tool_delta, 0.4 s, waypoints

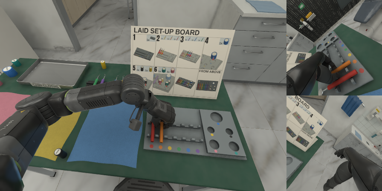R 490 251 270, 0 100 0, 10 0 100, 96, tips 15 -12 123, 21 106 124, 4 106 125, -13 107 122, -28 104 102. L 71 487 231, 0 100 0, -99 0 10, 3, tips 16 -34 124, 16 -57 126, 7 -45 63, -10 -43 56, -22 -42 51. Base. Head 6 49. Camera 516, -1 78 62, 100 1 0

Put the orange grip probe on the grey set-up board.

R500500500 L500500501500500500505t500503500i499496500m500500500r500500500l500500500 B500500500 E501500
